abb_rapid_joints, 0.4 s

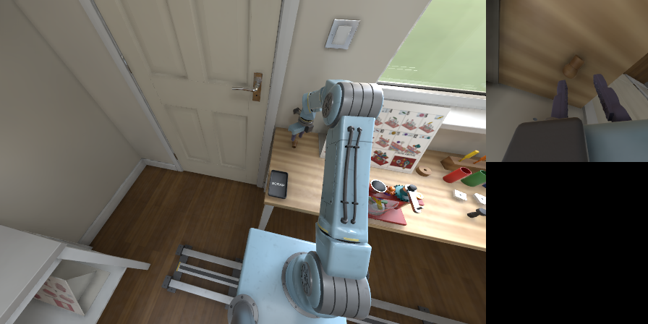R joints -7 48 -2 80 -14 61 126, 666 56 73, 1 0 -100, -66 75 0, 37. Torso joints 461. Base. Camera 12 202 660, 58 14 -80, 23 -97 0
MoveAbsJ [-6.5,48.3,-2.1,79.7,-14.4,60.5,126.4], vmax, fine, tool0;
g_MoveTo 37.2;
Set_torso [461.0];
Set_base [0.0,0.0,0.0];

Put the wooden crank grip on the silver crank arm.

MoveAbsJ [-10.1,48.4,-9.3,80.2,-7.7,60.6,148.2], vmax, fine, tool0;
